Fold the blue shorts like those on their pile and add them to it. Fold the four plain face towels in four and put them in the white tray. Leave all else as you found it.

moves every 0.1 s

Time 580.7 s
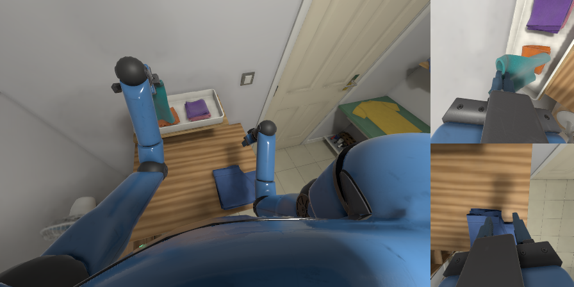C557 R543674369485594531590500543045e548651278 L429595388481568571518573434005e441621302

L499516504494500498500
L499514505494500499500
L499512505494500499500
L499511506494500498500
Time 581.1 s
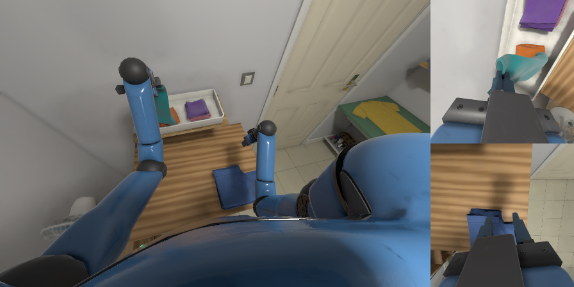C557 R543674369485594531590500543045e548651278 L428602391483575564519567428005e440620303

L498511507494500498500
L497510507494500499500
L497510508494500499500
L498510508494500498500
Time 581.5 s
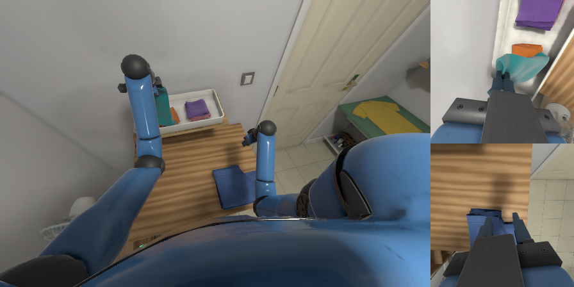C557 R543674369485594531590500543045e548651278 L427607394484581557521559422005e439617305

L498510508494500498500
L498511509494500499500
L498510510495500499500
L498510510495500498500
